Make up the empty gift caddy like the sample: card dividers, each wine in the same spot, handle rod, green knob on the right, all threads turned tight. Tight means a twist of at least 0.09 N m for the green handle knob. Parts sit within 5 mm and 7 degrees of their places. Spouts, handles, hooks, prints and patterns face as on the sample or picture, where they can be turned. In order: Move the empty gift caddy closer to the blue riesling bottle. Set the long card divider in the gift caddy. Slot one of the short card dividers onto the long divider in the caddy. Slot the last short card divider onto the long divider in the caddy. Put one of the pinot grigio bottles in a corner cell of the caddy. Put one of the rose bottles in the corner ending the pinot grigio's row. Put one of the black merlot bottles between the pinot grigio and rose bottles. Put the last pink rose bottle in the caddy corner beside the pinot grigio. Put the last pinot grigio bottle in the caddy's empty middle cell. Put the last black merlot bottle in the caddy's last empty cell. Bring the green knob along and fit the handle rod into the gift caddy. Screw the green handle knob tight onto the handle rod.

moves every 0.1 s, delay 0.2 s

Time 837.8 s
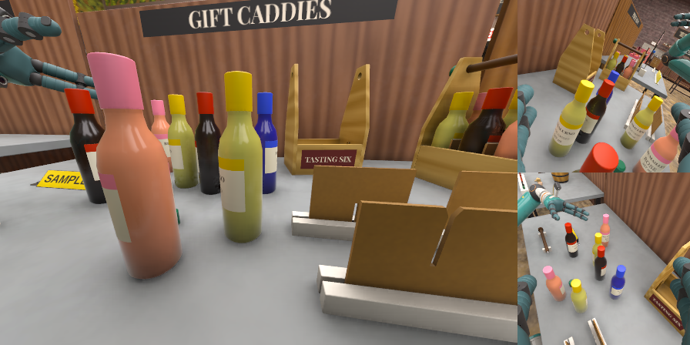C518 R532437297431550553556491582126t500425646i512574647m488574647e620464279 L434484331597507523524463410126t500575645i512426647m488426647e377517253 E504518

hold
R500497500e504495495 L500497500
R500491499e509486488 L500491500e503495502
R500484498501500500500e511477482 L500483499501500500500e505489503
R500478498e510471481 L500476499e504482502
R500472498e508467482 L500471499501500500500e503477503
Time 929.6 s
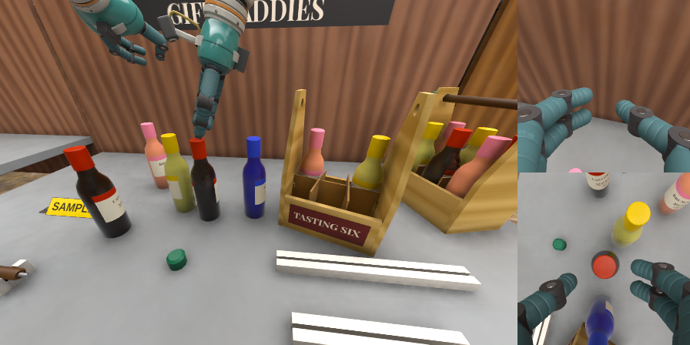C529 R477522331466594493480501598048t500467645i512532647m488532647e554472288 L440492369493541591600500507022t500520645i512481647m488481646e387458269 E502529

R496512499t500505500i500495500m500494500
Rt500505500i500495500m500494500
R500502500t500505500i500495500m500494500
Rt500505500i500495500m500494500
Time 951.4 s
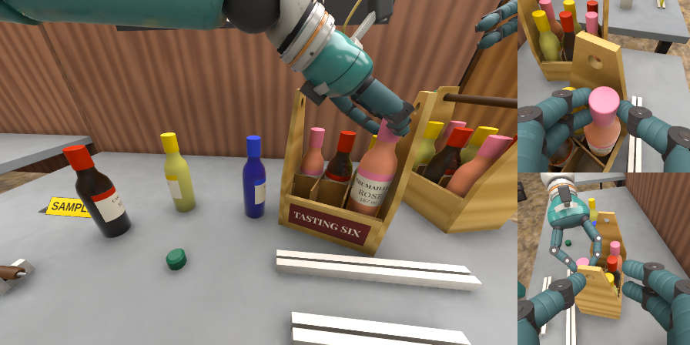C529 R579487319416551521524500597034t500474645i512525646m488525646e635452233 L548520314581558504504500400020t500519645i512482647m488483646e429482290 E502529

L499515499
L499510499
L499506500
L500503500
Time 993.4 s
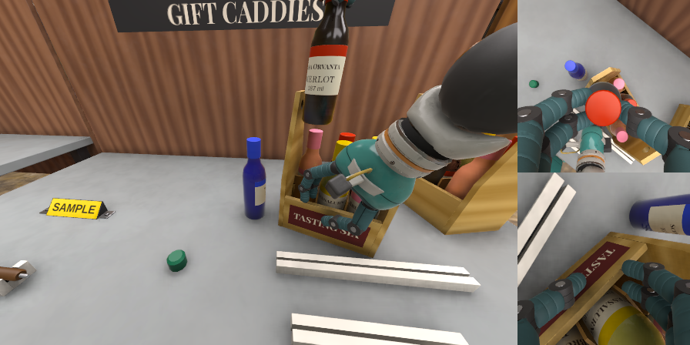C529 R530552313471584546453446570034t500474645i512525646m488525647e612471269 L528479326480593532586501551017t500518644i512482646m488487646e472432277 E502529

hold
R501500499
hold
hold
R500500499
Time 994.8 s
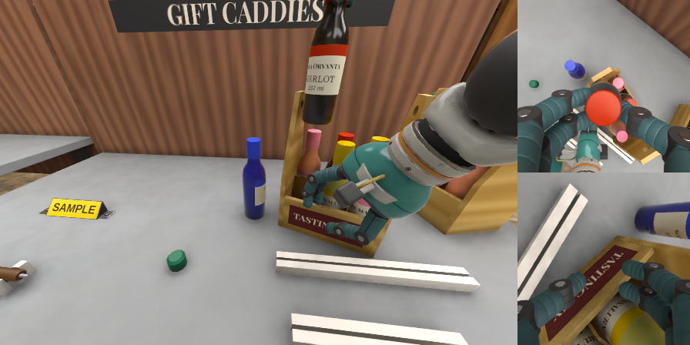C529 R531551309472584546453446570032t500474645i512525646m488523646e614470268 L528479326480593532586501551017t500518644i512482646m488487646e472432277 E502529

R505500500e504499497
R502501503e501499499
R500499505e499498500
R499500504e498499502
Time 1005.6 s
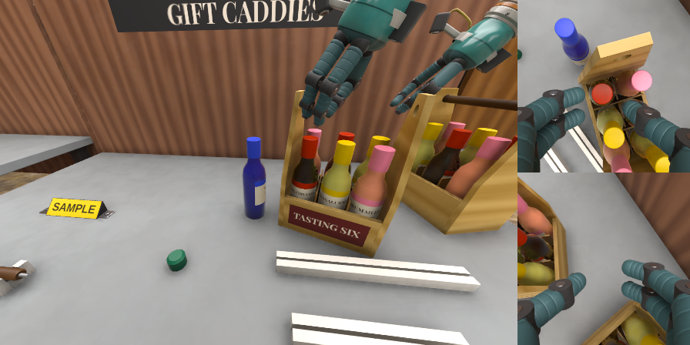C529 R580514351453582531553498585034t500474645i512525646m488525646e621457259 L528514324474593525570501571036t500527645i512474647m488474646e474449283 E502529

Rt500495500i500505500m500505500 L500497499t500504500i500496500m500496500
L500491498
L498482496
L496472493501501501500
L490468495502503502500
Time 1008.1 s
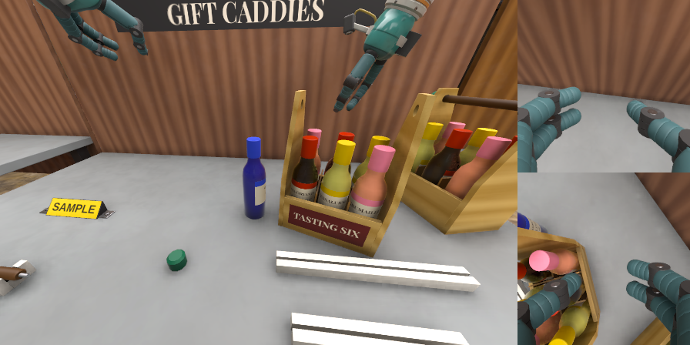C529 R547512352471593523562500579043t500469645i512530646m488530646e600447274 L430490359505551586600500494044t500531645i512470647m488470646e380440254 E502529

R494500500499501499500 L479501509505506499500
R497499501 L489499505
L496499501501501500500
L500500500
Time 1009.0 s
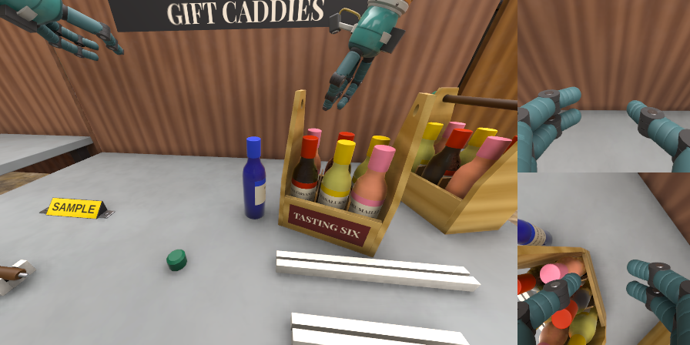C529 R544512352473594522563500577043t500469645i512530646m488530646e597446275 L420490364515544589599500484044t500531645i512470647m488470646e376443250 E502529

E594492
E606491
E597492
E570494
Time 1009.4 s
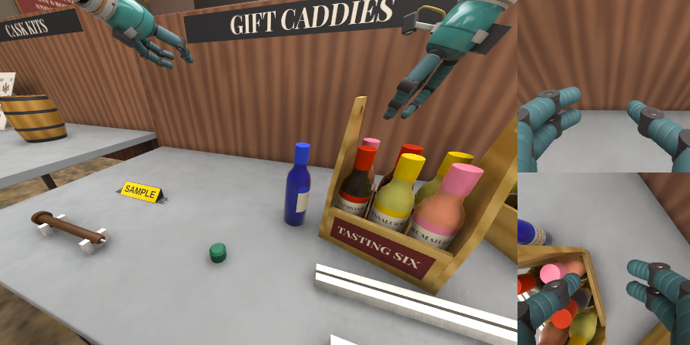C527 R583513331482594529585500552043t500469645i512530646m488530646e607447241 L470490383544544579588499452044t500531645i512470647m488470646e390444291 E522527

hold
hold
hold
hold
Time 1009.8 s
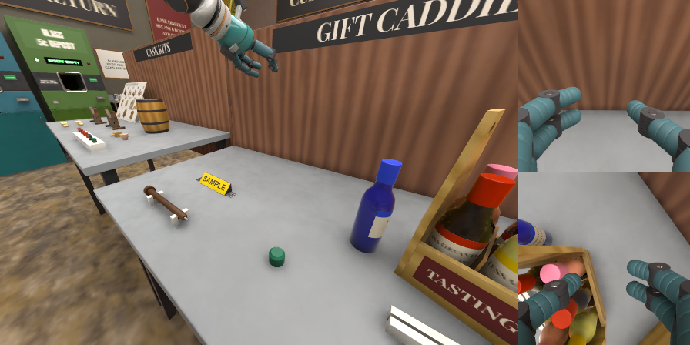C526 R604513309489594533595500530043t500469645i512530646m488530646e606447216 L507491386561544566574499432044t500531645i512470647m488470646e408444315 E535526

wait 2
R499499500500499500500
R497496500500497500500
R494491500501494500500
R489482500501489500500
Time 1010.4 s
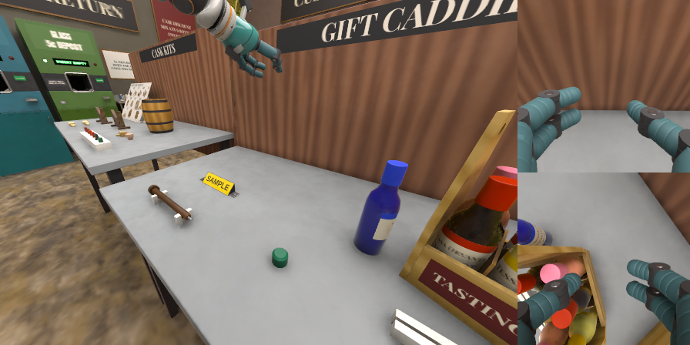C526 R605513308489594533595500531043t500469645i512530646m488530646e606447215 L508491386561544566573499432044t500531645i512470647m488470646e408444316 E536526

R483474499501484501500
R476471498502479501500e496491500
R470474496503475500500e497491499
R464482493506473498500e501494494
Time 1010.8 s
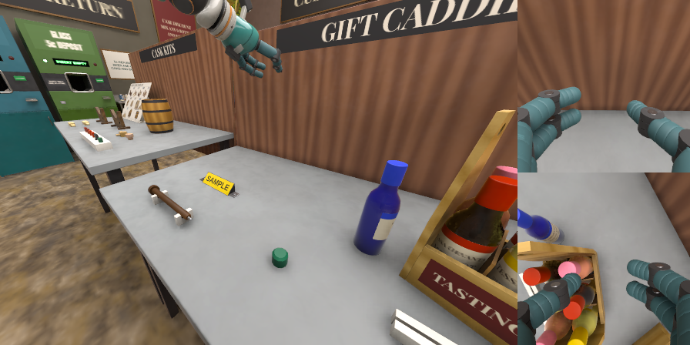C526 R598504308482593532587500549043t500469645i512530646m488530646e606445215 L508491386561544566573499432044t500531645i512470647m488470646e408444316 E536526

R461494489508473497500e505499490
R459498486510473496500e506499487
R458504485511473494500e505500489
R458505488511473493500e503501495
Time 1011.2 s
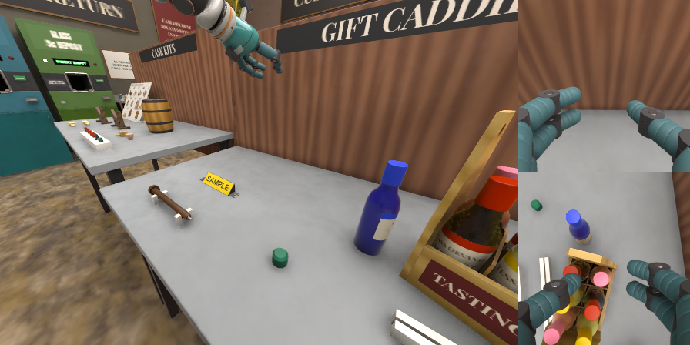C526 R582498304473591532560490579043t500469645i512530646m488530646e607443210 L508491386561544566573499432044t500531645i512470647m488470646e408444316 E536526

R458502493510473493500e499500502
R460500501508473493500
R462496508506474492500
R464498512503475491500
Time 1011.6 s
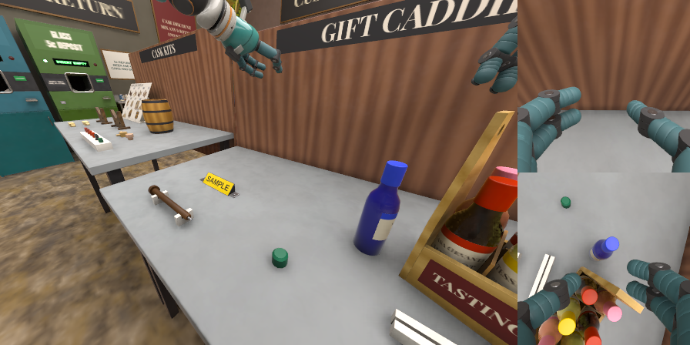C526 R561499301469589534516470594043t500469645i512530646m488530646e606443211 L508491386561544566573499432044t500531645i512470647m488470646e408444316 E536526

R465500514502475491500
R469509510502476490500e480500529
R473517505503477489500e482500523
R475525502505478488500
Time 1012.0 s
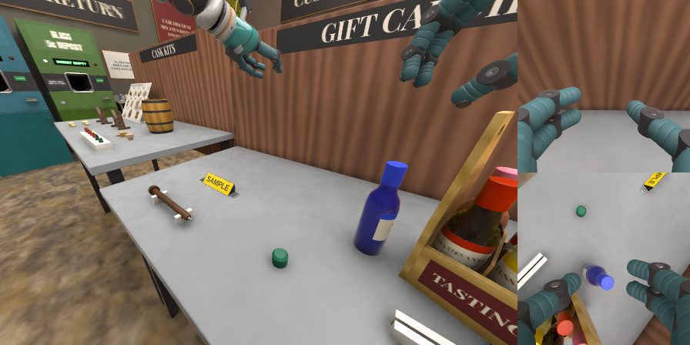C526 R548499305470592526481467592043t500469645i512530646m488530646e598444225 L508491386561544566573499432044t500531645i512470647m488470646e408444316 E536526

R477531500505478487500
R479534500504478487500
R479534502502478488500
R479534502497477489500
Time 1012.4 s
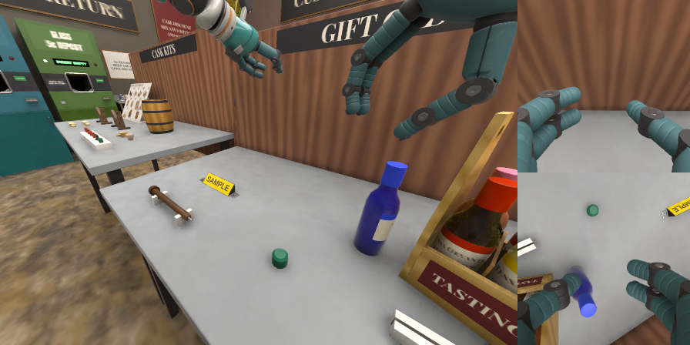C526 R537511306480595523445469577043t500469645i512530646m488530646e592447234 L508491386561544566573499432044t500531645i512470647m488470646e408445316 E536526

R479533503493477490500e470515529
R478533503490477491500e465518529
R478534503489476492500e462522528
R478534502490475493500
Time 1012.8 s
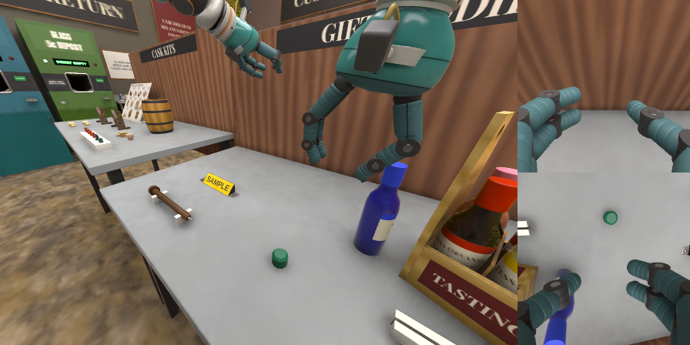C526 R528526307489599512417485554043t500469645i512530646m488530646e579454246 L508491386561544566573499432044t500531645i512470647m488470646e408444316 E536526

R478534501493474494500
R479534500497475496500
R481534499501477498500
R485532499503482500500
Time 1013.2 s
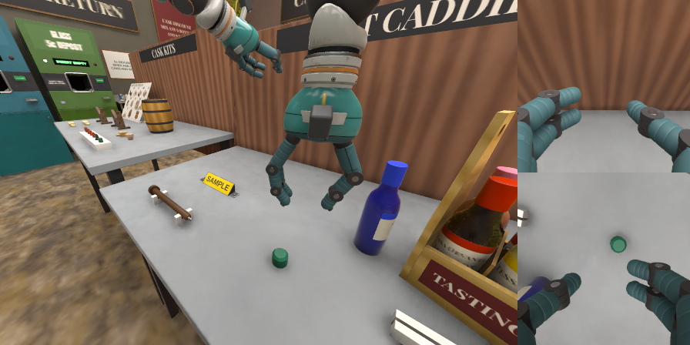C526 R518541307498600495402499520043t500469645i512530646m488530646e564465255 L508491386561544566573499432044t500531645i512470647m488470646e408444316 E536526

R489528499504487500500e493513502
R494521500503492500500e495508501
R497513500
R499506500
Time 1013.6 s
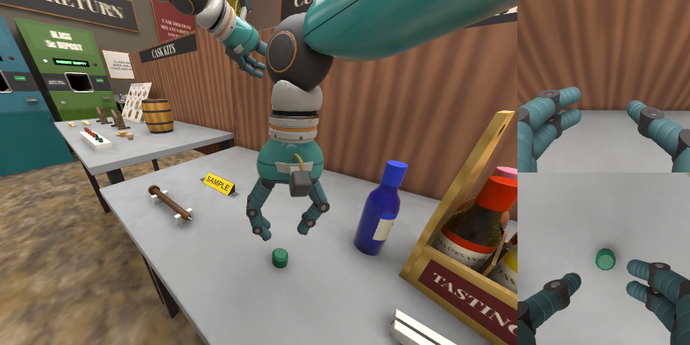C526 R512555307501600499400500495043t500469645i512530646m488530646e560472256 L508491386561544566573499432044t500531645i512470647m488470646e408444316 E536526

R500502500
hold
hold
R501504500t500502500i500499500m500499500
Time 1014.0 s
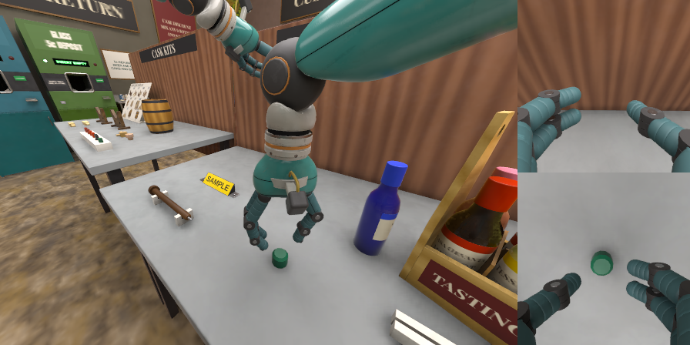C526 R512557307500600500400500494043t500469645i512530646m488530646e559473256 L508491386561544566573499432044t500531645i512470647m488470646e408444316 E536526

R502508500t500511498i500492499m500492499
R502514500t500503500i500498500m500498500
R502518501501500500500t500511497i500491498m500491498
R501519500t500496501i500501501m500501501
R500517500m500502501
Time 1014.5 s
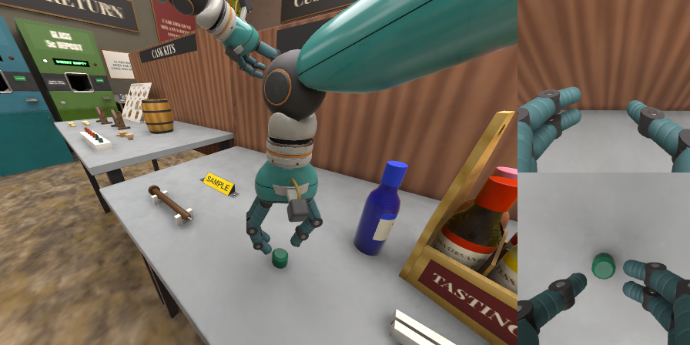C526 R513562307500600500400500494033t500475645i512526646m488526646e559477256 L508491386561544566573499432044t500531645i512470647m488470646e408444316 E536526

R500513500m500504501
R500508500
R500504500
hold
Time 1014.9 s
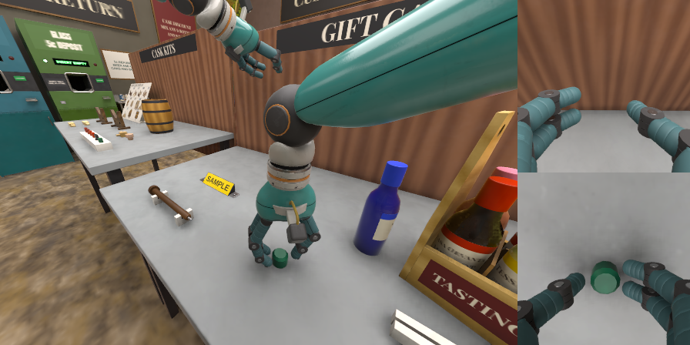C526 R513568307500600500400500494037t500472645i512526647m488526647e558481256 L508491386561544566573499432044t500531645i512470647m488470646e408444316 E536526

hold
hold
Rt500509500i500491500m500492500
Rt500503500i500498500m500498500
Rt500510497i500492498m500492498
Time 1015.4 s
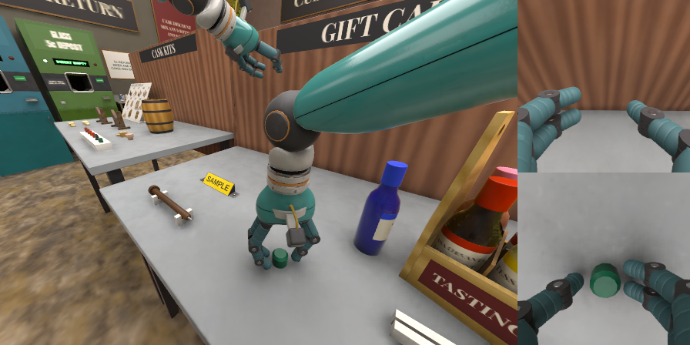C526 R513569307500600500400500494030t500476646i512523647m488524647e558481256 L508491386561544566573499432044t500531645i512470647m488470646e408444316 E536526

Rt500505500i500494500m500495500
Ri500495500
Rt500497501i500500501m500501501
Rt500508497i500495498m500494498
